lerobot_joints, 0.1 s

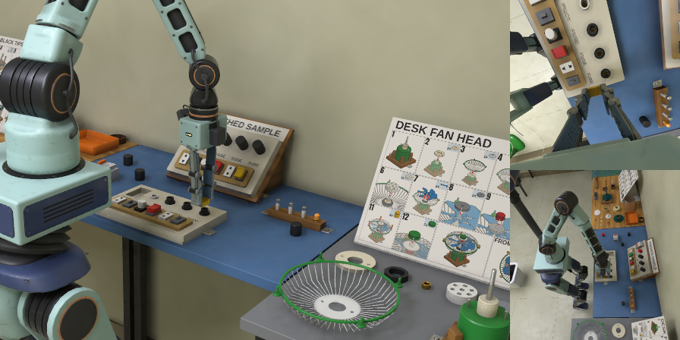R joints -10 31 -32 130 37 27 41, 376 -114 91, 1 0 -100, 100 -6 1, 27. Torso joints 401. Base. Camera -805 -987 704, 79 50 -35, 54 -84 5
{"j1.pos": -10.0, "j2.pos": 31.1, "j3.pos": -31.8, "j4.pos": 130.2, "j5.pos": 37.3, "j6.pos": 26.8, "j7.pos": 41.4, "grip.pos": 20, "t1.pos": 400.8, "forward.pos": 0.0, "left.pos": 0.0, "turn_left.pos": 0.0}

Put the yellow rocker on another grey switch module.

{"j1.pos": -11.1, "j2.pos": 28.3, "j3.pos": -29.7, "j4.pos": 137.1, "j5.pos": 37.9, "j6.pos": 22.0, "j7.pos": 39.0, "grip.pos": 1, "t1.pos": 400.8, "forward.pos": 0.0, "left.pos": 0.0, "turn_left.pos": 0.0}
